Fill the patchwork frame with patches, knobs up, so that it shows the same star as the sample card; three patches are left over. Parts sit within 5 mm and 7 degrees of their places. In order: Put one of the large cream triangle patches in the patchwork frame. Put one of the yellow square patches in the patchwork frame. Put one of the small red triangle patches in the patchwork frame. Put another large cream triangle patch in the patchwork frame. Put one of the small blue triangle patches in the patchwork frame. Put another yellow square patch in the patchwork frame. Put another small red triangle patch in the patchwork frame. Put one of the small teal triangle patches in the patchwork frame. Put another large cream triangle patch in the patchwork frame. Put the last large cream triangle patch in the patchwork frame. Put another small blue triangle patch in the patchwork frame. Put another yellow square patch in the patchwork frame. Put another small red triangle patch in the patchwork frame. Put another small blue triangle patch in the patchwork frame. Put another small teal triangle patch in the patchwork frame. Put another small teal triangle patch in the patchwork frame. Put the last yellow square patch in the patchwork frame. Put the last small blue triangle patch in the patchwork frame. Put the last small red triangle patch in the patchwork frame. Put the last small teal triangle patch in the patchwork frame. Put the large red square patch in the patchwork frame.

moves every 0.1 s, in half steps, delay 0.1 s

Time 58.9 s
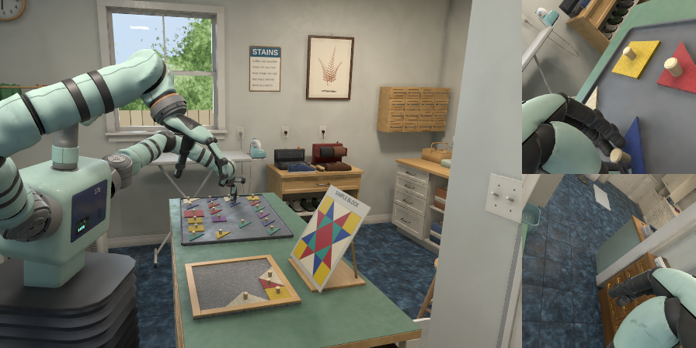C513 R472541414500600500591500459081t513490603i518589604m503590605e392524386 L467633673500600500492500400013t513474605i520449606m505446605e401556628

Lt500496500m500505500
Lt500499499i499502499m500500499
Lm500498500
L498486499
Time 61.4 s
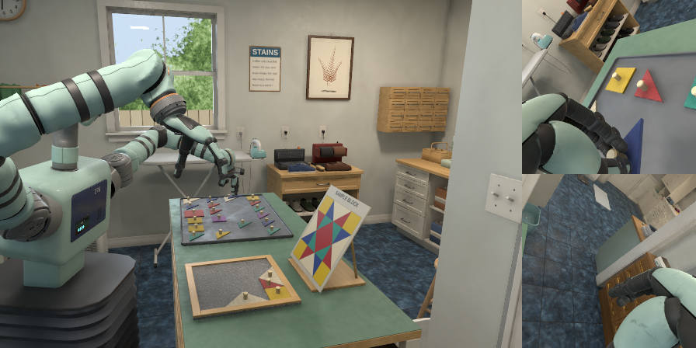C513 R472541414500600500591500458081t513490603i518589604m503590605e392524386 L470618651501600501478502402006t513470604i520454605m505449605e393552629

L519498374499524502500e532492488
L518498376500524500500
L518496376500524500500
L518496376500524500500
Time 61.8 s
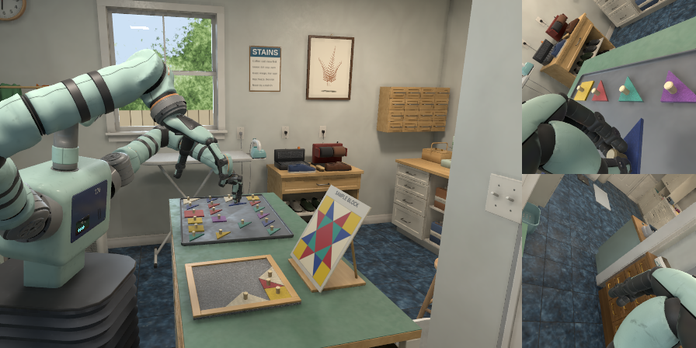C513 R473541414500600500591500458081t513490603i518589604m503590605e392524386 L475618624501600503460503408006t513470604i520454605m505449605e399550627

L518498376500522500500
L518498376499522502500
L518498376500524500500
L518496376500524500500e572490450
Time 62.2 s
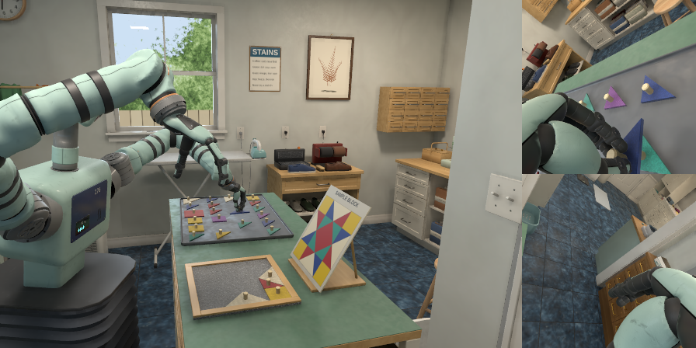C513 R472541414500600500591500458081t513490603i518589604m503590605e392524386 L479618600501600504447504415006t513470604i520454605m505449605e412549621

L518496378500524500500e573490442
L516498378500524500500e573496433
L516498378500524500500e568496430
L518496378501524498500e562498426
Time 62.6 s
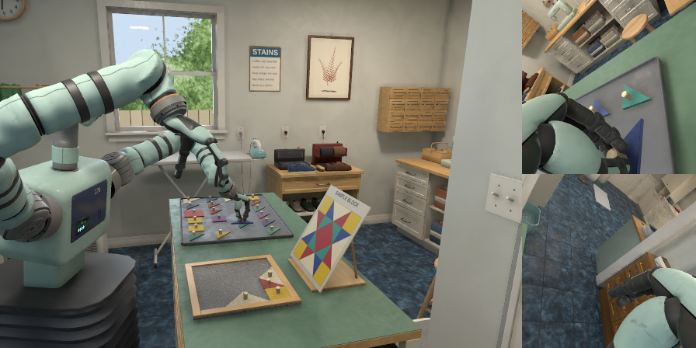C513 R472541414500600500591500458081t513490603i518589604m503590605e392524386 L484618569502600505430504428006t513470604i520454605m505449605e428548608

L518496378501524498500
L517496380501524498500
L517498380501524498500
L517496380499524498500
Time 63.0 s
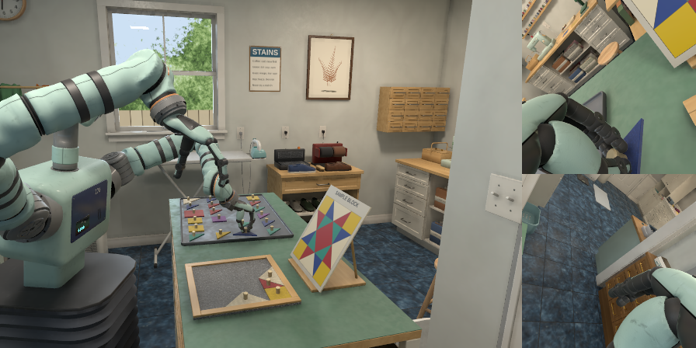C513 R473541414500600500591500458081t513490603i518589604m503590605e392524386 L488618541503600506419506442006t513470604i520454605m505449605e441547590

L519496381499524498500
L519496381499524498500
L519496381499524498500
L519496381501524498500
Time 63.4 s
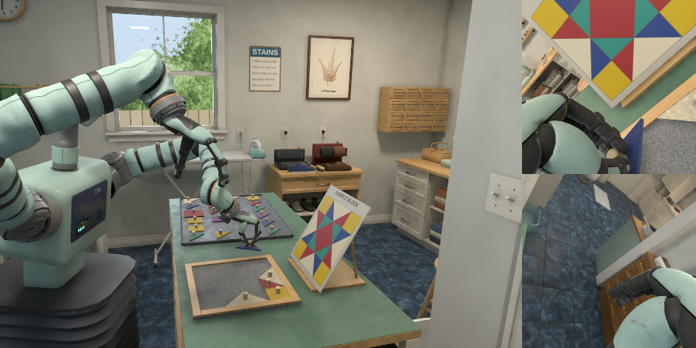C513 R472541414500600500591500458081t513490603i518589604m503590605e392524386 L492618518504600506410507456006t513470604i520454605m505449605e448550570

L519500383501524498500
L517514388499524498500
L516528401497522497500
L511530430497514497500
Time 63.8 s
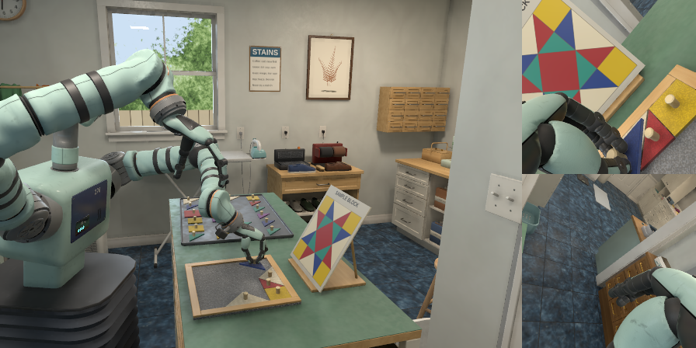C513 R472541414500600500591500458081t513490603i518589604m503590605e392524386 L496619490505600506404507473006t513470604i520454605m505449605e451557549

L507524460499508498500
L502512484499506498500
hold
hold
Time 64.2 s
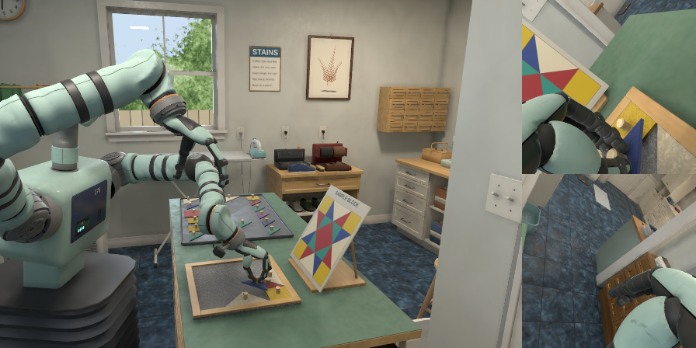C513 R472541413500600500591500458081t513490603i518589604m503590605e392524386 L499625476507600505402507483006t513470604i520454605m505449605e450564539

hold
L499498502
hold
L499506504498498499500
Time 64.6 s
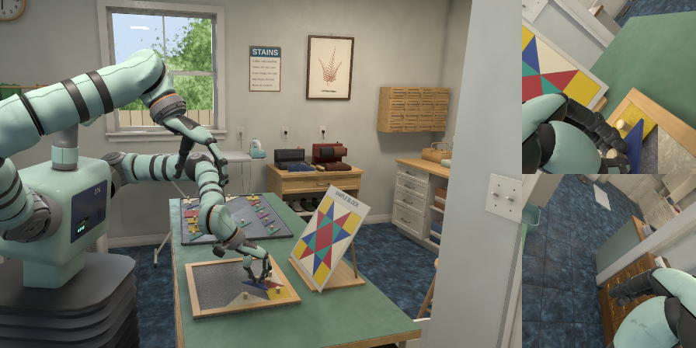C513 R472541414500600500591500459081t513490603i518589604m503590605e392524386 L499625476507600505402508483006t513470604i520454605m505449605e450564539

L501522504498496501500
L501528504499496504500
L499524504t501499500
L499516502500498500500
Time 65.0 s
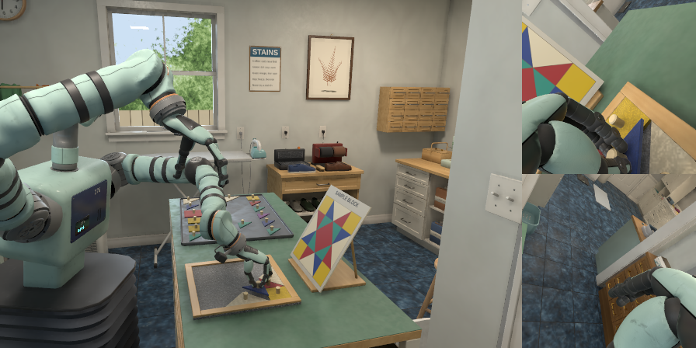C513 R472541414500600500591500458081t513490603i518589604m503590605e392524386 L499630476506600504402506481006t513470604i520454605m505449605e450567539

L501506498
L502500499
L502498499i500501500
L501498498t500499500
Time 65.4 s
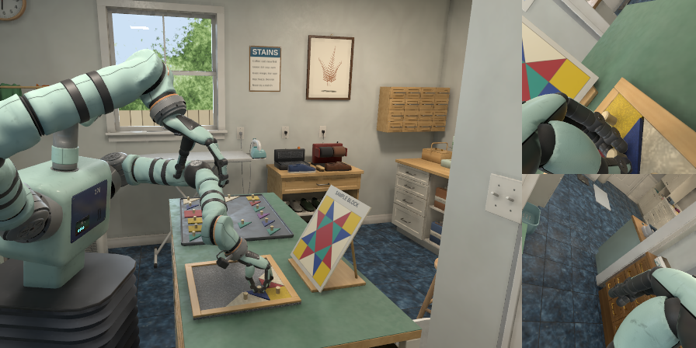C513 R472541414500600500591500459081t513490603i518589604m503590605e392524386 L500633476505600504402506480006t513470605i520454605m505449605e450569537

hold
Lm500501500
hold
Lt499498500m500502500
Lt499498499i500501500
L497496503
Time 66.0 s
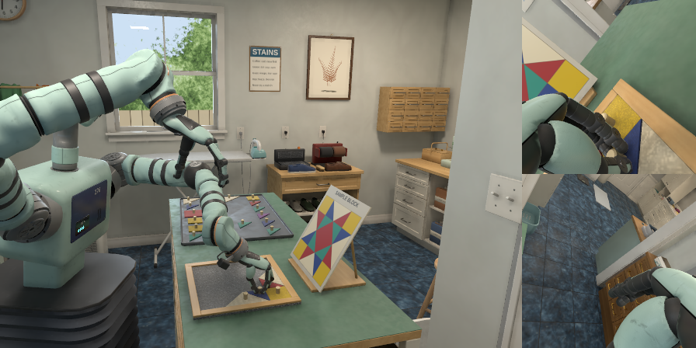C513 R472541414500600500591500459081t513490603i518589604m503590605e392524386 L500633475505600504402506480005t513470605i520455605m505450606e449569537

L496498505t500498499
L498498506
hold
L497496503
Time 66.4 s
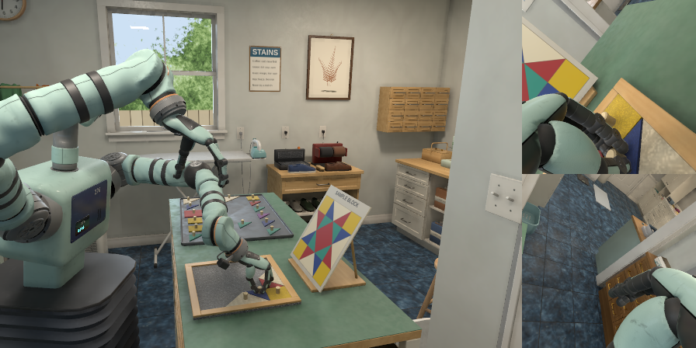C513 R472541414500600500591500458081t513490603i518589604m503590605e392524386 L500633476506600504402506480005t513470604i520455605m505450606e450569537

hold
Lt500499500
L498498501m500501500
Lt500501500i500499500m500499500
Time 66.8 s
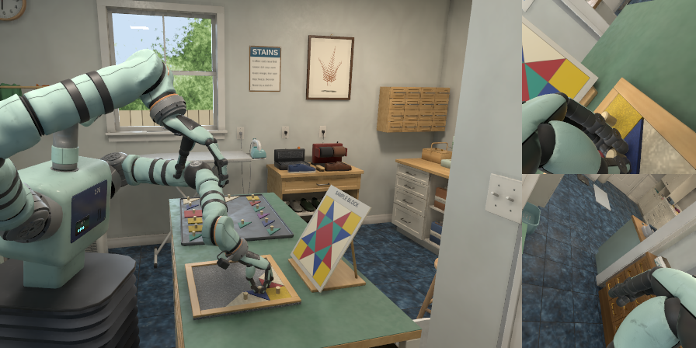C513 R472541414500600500591500459081t513490603i518589604m503590605e392524386 L500633476505600504402506480005t513470604i520455605m505450606e450569537

Lt500501500i500498500m500498500
Lt500502500i500497500m500497500
L497494503t500503500i500497500m500497500
Lt500507500i500492500m500495500
L499494502t500511500i500487500m500491499
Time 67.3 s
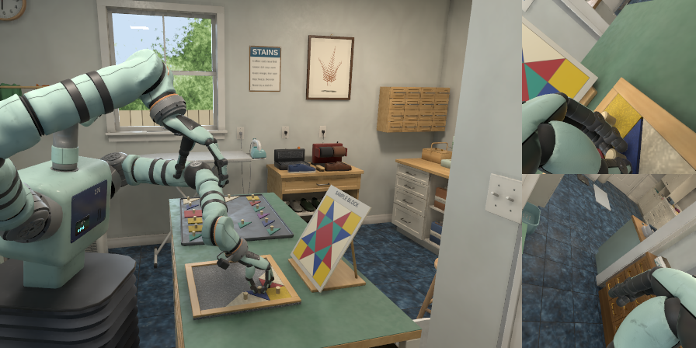C513 R472541414500600500591500459081t513490603i518589604m503590605e392524386 L500633476505600504402506480009t513472605i520453605m505447606e450569537

L499490502t500510500i500486500m500491499
L498474501
L496458505m500497500
L501460519500502500500
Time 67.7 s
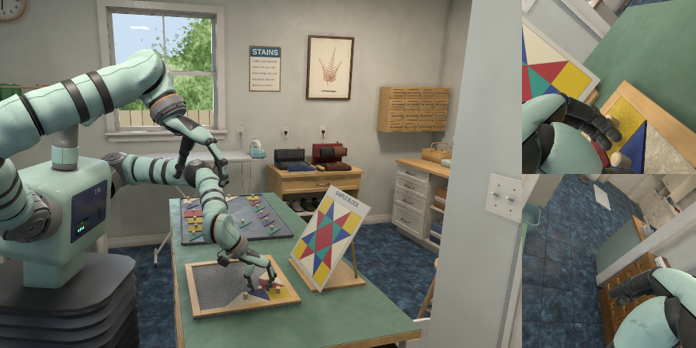C513 R472541414500600500591500459081t513490603i518589604m503590605e392524386 L500631476505600504402506480029t513481605i520441605m506439605e450568538

L509466536500506500500t500501500
L519466566499512502500
L527466597499518502500e509478600
L528478616498520501500e502486617
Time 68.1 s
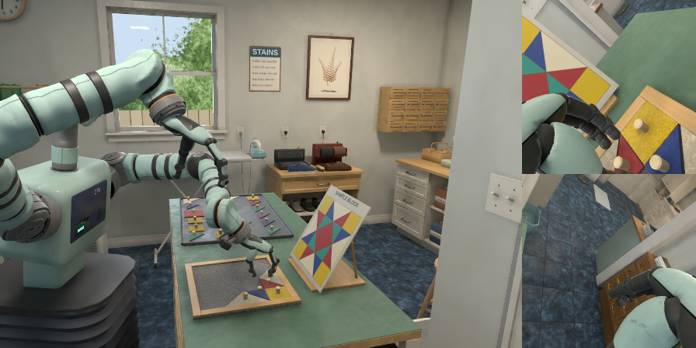C513 R472541413500600501591500459081t513490603i518589604m503590605e392524386 L502623481506600504402506483033t513483605i520438605m506437605e451563548

L523490623499522502500e493500621
L517496623499524502500e480504621
L509496623499526502500
L500496625499526502500
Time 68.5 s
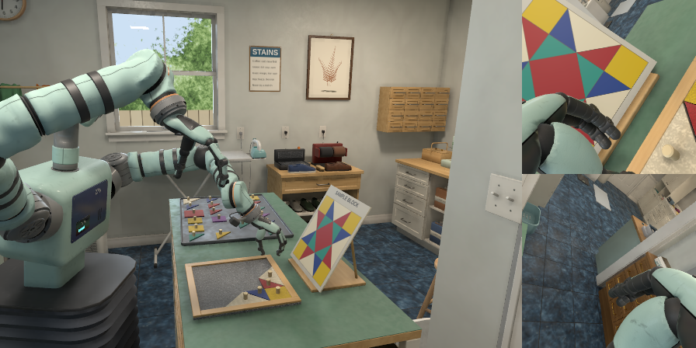C513 R473541414500600500591500459081t513490603i518589604m503590605e392524386 L508620510505600502400505502033t513483605i520438605m506437605e449561575

L492500624499526502500
L480498623499528502500
L468498620501528504500
L457498615501530504500
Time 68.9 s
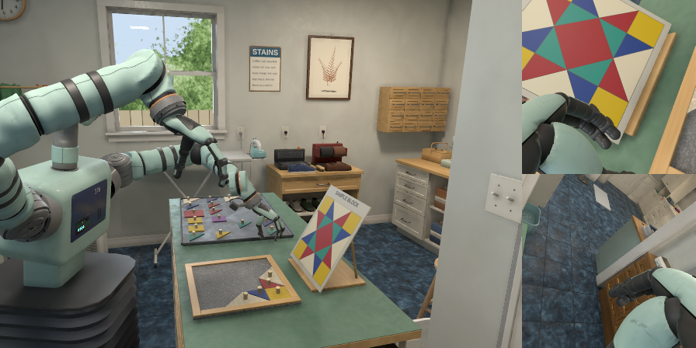C513 R472541414500600500591500459081t513490603i518589604m503590605e392524386 L507620537505600501403505523033t513483605i520438605m506437605e438562601

L444498611499530504500
L431496603499530502500
L421498596499530502500
L412498585501528504500
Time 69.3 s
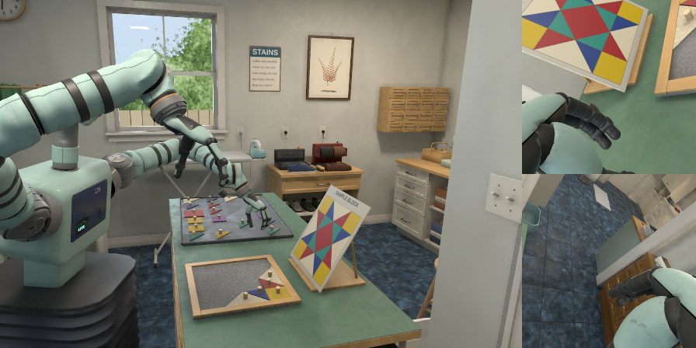C513 R472541414500600500591500459081t513490603i518589604m503590605e392524386 L497620559504600500409503542033t513483605i520438605m506437605e418559619

L404498577501528504500
L396498568501528504500
L391498561500526506500
L388498551498524506500
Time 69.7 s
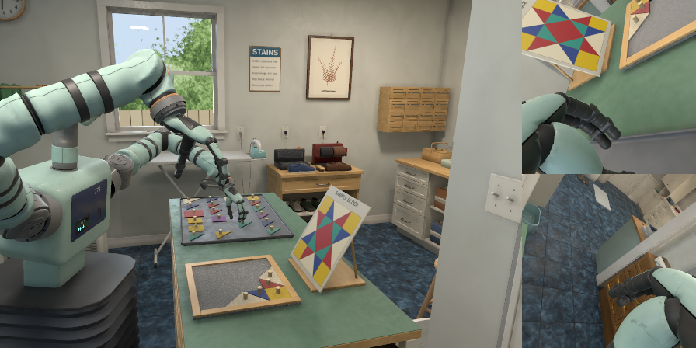C513 R472541414500600500591500459081t513490603i518589604m503590605e392524386 L474620580503600500423502563033t513483605i520438605m506437605e395553629

L386500545499524504500e402470499
L385500538501524504500e407478492
L391500532498522506500e412484488
L417502522498516506500
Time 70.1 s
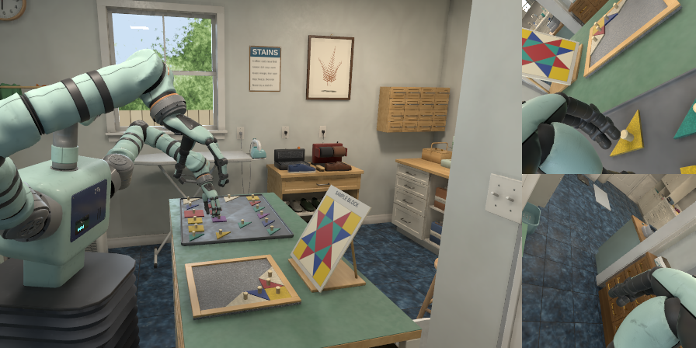C513 R472541414500600500591500459081t513490603i518589604m503590605e392524386 L449620590502600501435501576033t513483605i520438605m506437605e372546629

L447502512499510504500
L474500505
hold
hold
